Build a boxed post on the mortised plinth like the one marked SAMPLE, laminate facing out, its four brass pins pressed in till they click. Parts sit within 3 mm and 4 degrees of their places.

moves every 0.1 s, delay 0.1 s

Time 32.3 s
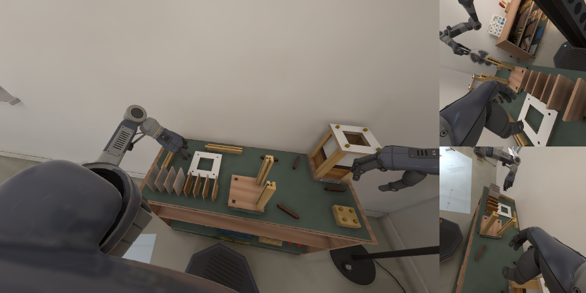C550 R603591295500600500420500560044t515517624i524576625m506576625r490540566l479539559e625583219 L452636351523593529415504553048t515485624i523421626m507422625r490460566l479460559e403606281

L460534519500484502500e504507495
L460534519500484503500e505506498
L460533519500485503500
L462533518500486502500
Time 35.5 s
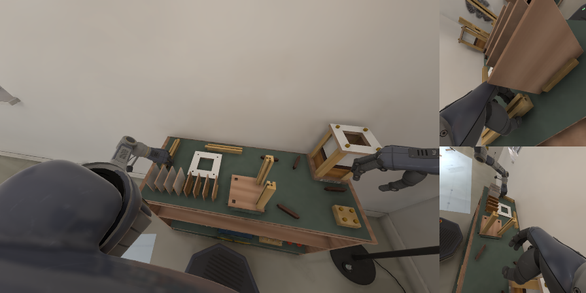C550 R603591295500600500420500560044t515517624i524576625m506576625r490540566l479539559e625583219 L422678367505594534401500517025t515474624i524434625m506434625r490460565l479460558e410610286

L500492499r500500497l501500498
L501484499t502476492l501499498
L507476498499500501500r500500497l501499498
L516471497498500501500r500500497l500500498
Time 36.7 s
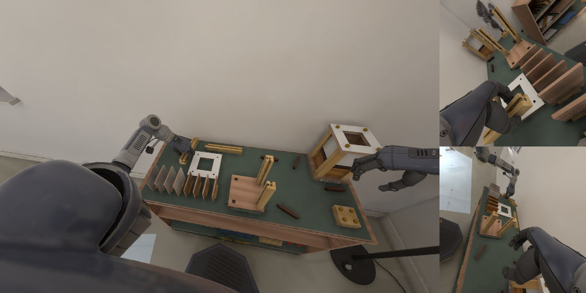C550 R603591295500600500420500560044t515517624i524576625m506576625r490540566l479539559e625583219 L457652359500600508401499516024t515473624i523434626m506435625r490458557l479459552e410608291

L542471475479500503500e513488530
L541470474477499503500e517488530
L540470474477499504500e520489529
L540471474477500504500e523491527
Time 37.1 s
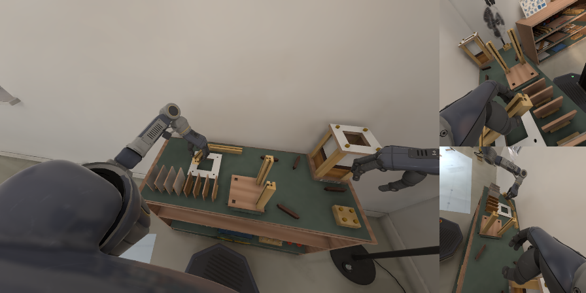C550 R603591295500600500420500560044t515517624i524576625m506576625r490540566l479539559e625583219 L479637347495596472401500516024t515473624i523434626m506435625r490458556l478458551e417602307

L540472474477499504500e525493524
L540472474477499504500e527495521
L540474472476499503500e528498518
L540478470475499504500e529502513
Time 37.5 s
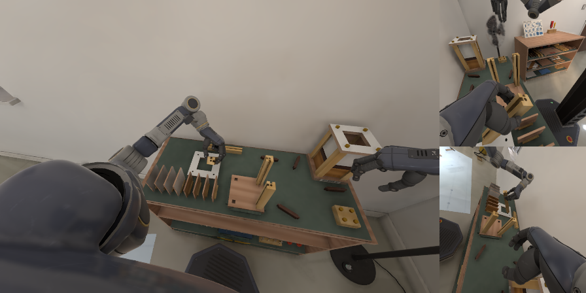C550 R603591295500600500420500560044t515517624i524576625m506576625r490540566l479539559e625583219 L495626336490582444401499516024t514473624i523434626m506435625r490458556l478458551e426600314

L537489466473500505500e529509506
L532501463471500505500e527517497
L525511466474499504500e521520491
L518516473480499503500
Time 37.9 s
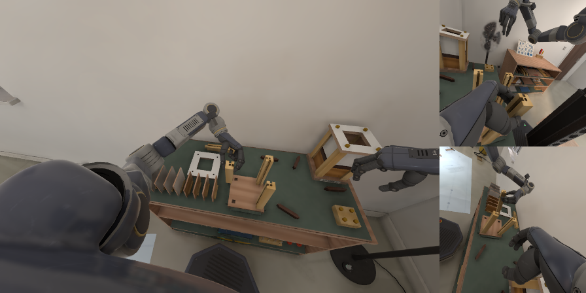C550 R603591295500600500420500560044t515517624i524576625m506576625r490540566l479539559e625583219 L511619320485551415401499517024t514473624i523434626m506435625r490458556l478458551e438603317

L509517484488499502500
L503515493
L500508498499500500500
L499502499
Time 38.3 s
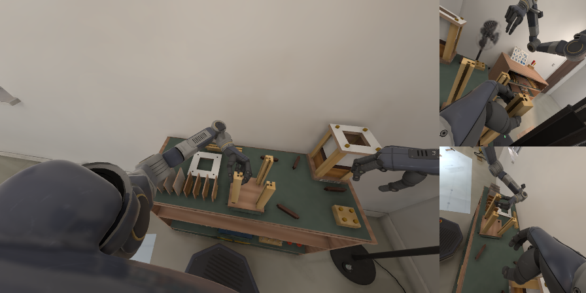C550 R603591295500600500420500560044t515517624i524576625m506576625r490540566l479539559e625583219 L517626312485532406401500516024t514473624i523434626m506435625r490458556l478458551e443610313

hold
hold
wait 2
L498500500
hold
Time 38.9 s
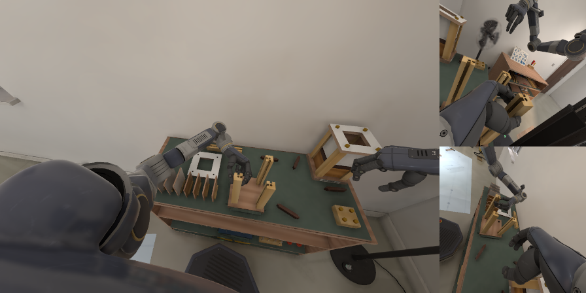C550 R603591295500600500420500560044t515517624i524576625m506576625r490540566l479539559e625583219 L517627312485532406401500516024t514473624i523434626m506435625r490458556l478458551e443610313

hold
L499499499
hold
Lr500503501
hold
Lr500502502
Lr500502502
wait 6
L498500500
L498501500
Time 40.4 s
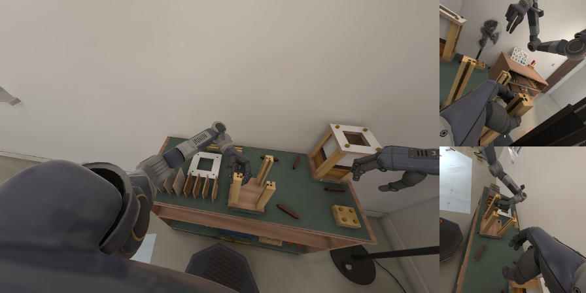C550 R603591295500600500420500560044t515517624i524576625m506576625r490540566l479539559e625583219 L516627312485532406401500516024t514473624i523434626m506435625r490462558l478458551e443610313

L498503501
L498505500
L499505499
L499505499
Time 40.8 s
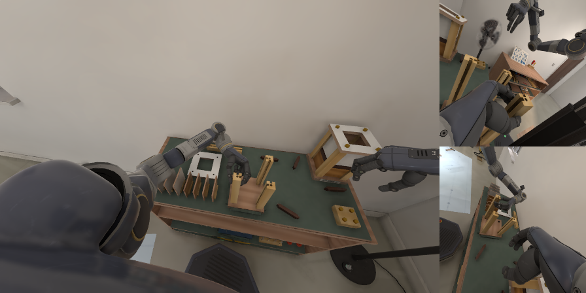C550 R603591295500600500420500560044t515517624i524576625m506576625r490540566l479539559e625583219 L516628313485532406401500516024t514473624i523434626m506435625r490462558l478458551e443610313

L500505499501500500500
L500505498
L500504498501500501500
L500504498
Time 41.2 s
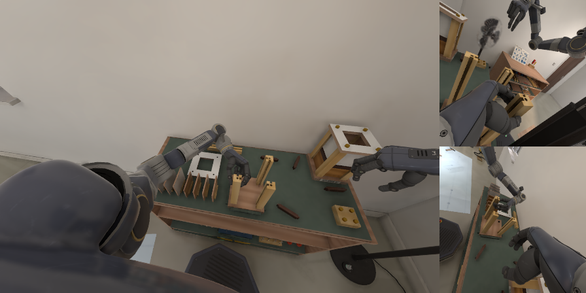C550 R603591295500600500420500560044t515517624i524576625m506576625r490540566l479539559e625583219 L516631313485532407401500516024t514473624i523434626m506435625r490462558l478458551e443611313

L500504498
L499504498
L499503499
hold
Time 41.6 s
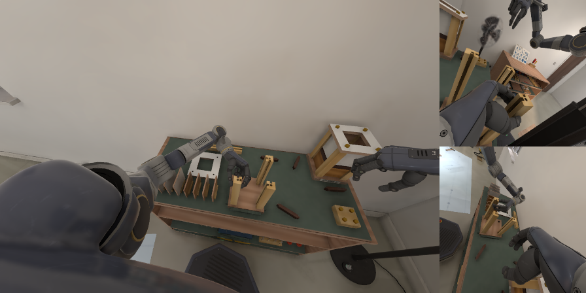C550 R603591295500600500420500560044t515517624i524576625m506576625r490540566l479539559e625583219 L517633312484533407401499516024t514473624i523434626m506435625r490462558l478458551e444611312

hold
L499499499t502478493i499513496m500510496
Lt501490498i499506499m500505499
Lt500501500i500499500m500499500
L499498499t500502500i500498500m500498500
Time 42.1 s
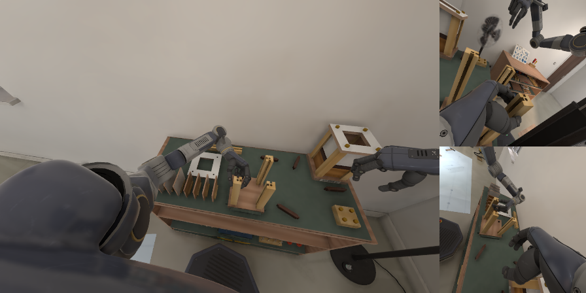C550 R603591295500600500420500560044t515517624i524576625m506576625r490540566l479539559e625583219 L517633312484533407401499516025t515474624i523434626m506434625r490462558l478458551e444611312

Lt500503500i500497500m500497500
L499497499t500503500i500496500m500496500
L499493499t500508500i500491500m500492500r500500502l500501501
L499488500t500506500i500493500r500499505l501502505
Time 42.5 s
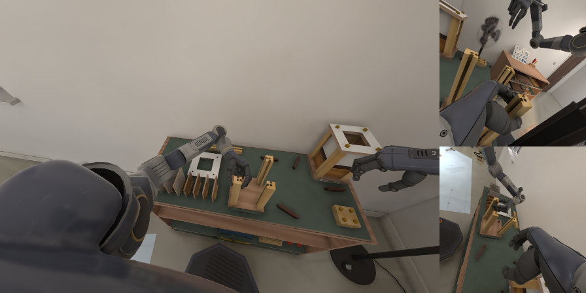C550 R603591295500600500420500560044t515517624i524576625m506576625r490540566l479539559e625583219 L517631312484533407401499516035t514478624i523428626m506429625r490462559l478458551e444611313

L499478500m500495500l500502504e496493506
L499468499l501502504
L498465499m500499500r500500502l500501504
L499466499t501500500r500500502l500501504
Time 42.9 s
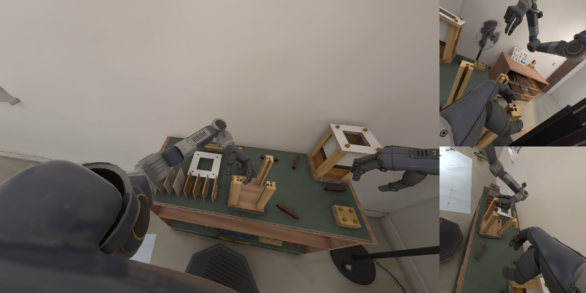C550 R603591295500600500420500560044t515517624i524576625m506576625r490540566l479539559e625583219 L517619312484533407401499516044t514483624i523424626m506424625r490461563l479461556e441608315

L499474499l500500503
L499484499r500499501
L499493499r500499501
L499498499
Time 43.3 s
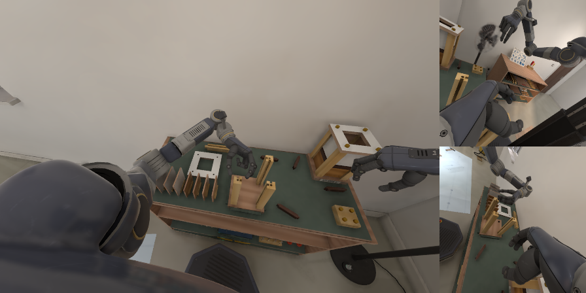C550 R603591295500600500420500560044t515517624i524576625m506576625r490540566l479539559e625583219 L517611312484533407401499516044t515483624i523424626m506424625r490461565l479461559e441607316

hold
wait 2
B500500502
B500499510
B500496521
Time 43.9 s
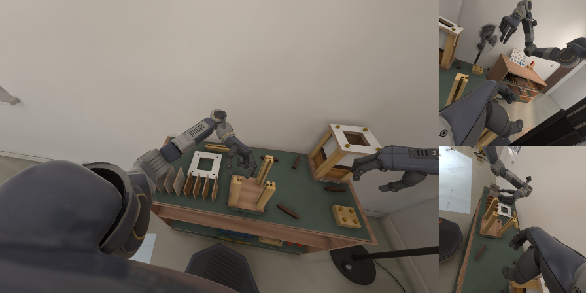C550 R603591295500600500420500560044t515517624i524576625m506576625r490540566l479539559e625583219 L517611312484533407401499516044t515483624i523424626m506424625r490460566l479461559e441607316

B500494532
B499493542
B499491551
B499489559
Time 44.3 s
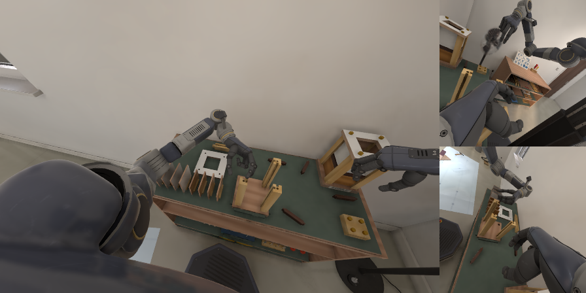C550 R603591295500600500420500560044t515517624i524576625m506576625r490540566l479539559e625583222 L517611312484533407401499516044t515483624i523424626m506424625r490460566l479461559e439607314

B500488566
B500488571
B500488574
B500487576
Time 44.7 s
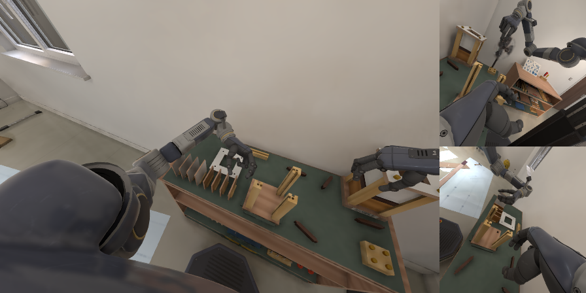C550 R603591295500600500420500560044t515517624i524576625m506576625r490540566l479539559e625583219 L517611312484533407401499516044t515483624i523424626m506424625r490460566l479461559e441607316

B500487576
B499487574
B499488571
B499489566
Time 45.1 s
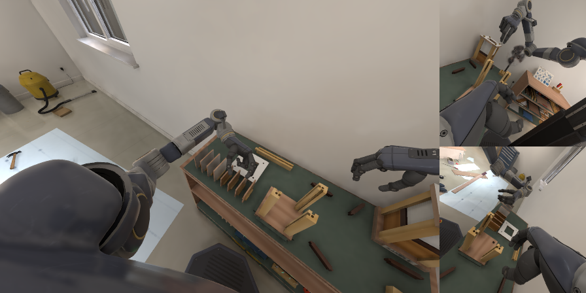C550 R603591295500600500420500560044t515517624i524576625m506576625r490540566l479539559e625583219 L517611312484533407401499516044t515483624i523424626m506424625r490460566l479461559e441607316

B500490559
B500491550
B500492541
B499494531
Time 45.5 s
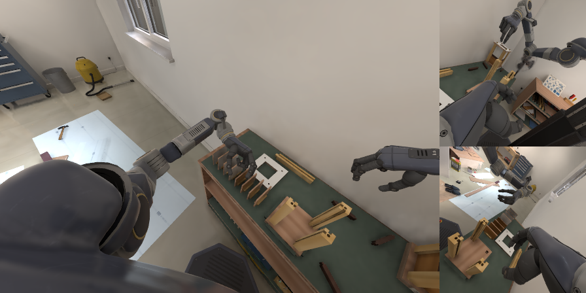C550 R603591295500600500420500560044t515517624i524576625m506576625r490540566l479539559e625583219 L517611312485533407401499516044t515483624i523424626m506424625r490460566l479461559e441607316

B500497520
B500499509
hold
hold
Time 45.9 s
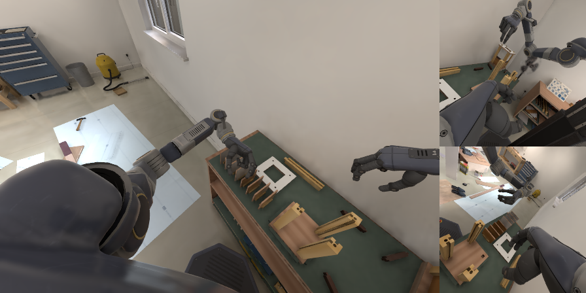C550 R603591295500600500420500560044t515517624i524576625m506576625r490540566l479539559e625583219 L517611312484533407401499516044t515483624i523424626m506424625r490460566l479461559e441607316

hold
R504501502500503502500t500498500i500502500m500502500 L500497501504500499500
R511504507500507504500 L502494503508500499500
R520510515500513507500 L504489506515499498500
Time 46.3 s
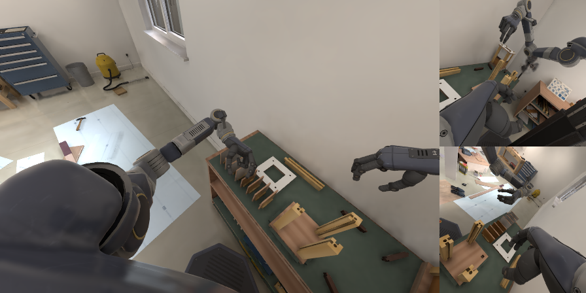C550 R604591296498600500421499561044t515517624i524577625m506577625r490540566l479539559e625583219 L517611313485535408401499516044t515483624i523424626m506424625r490460566l479461559e441606316

R527515521500518510500 L505484510522499497500
R530521524501522513500 L507480512527498496500
R530526525501526514500e493516500 L508479512530498495500e495474515
R526530523500527515500 L508479512531499495500e494472515
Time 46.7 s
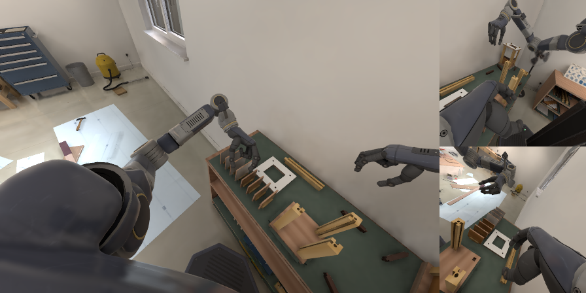C550 R614598305483599502441488580047t515516624i524578625m506578625r490540566l479539559e623588220 L520606318488562423401498514044t515483624i523424626m506424625r490460566l479461559e440599321

R522532520501527515500 L507479511531499496500
R516536519501527514500 L507480511531498496500
R512539517501527514500 L508481511530498495500
R508542515501527515500e479529494 L507483510527499495500
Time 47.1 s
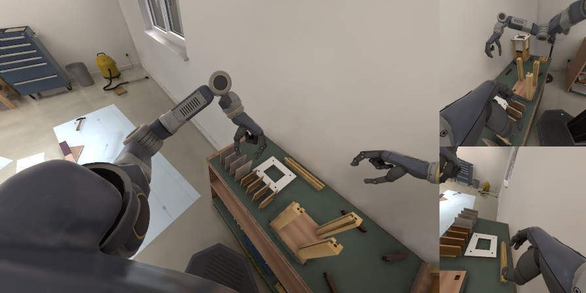C550 R624612315464592513482479596047t515516624i524578625m506578625r490540566l479539559e618598219 L524597325494592461401498510044t515483624i523424626m506424625r490460566l479461559e437587327

R506543514501527515500e477528494 L505485509524499496500
R504544514500527514500e475528496 L504489506518499497500
R503545513500527515500e474527498 L502494503511499498500
R503544513501527515500e474524500 L500497501
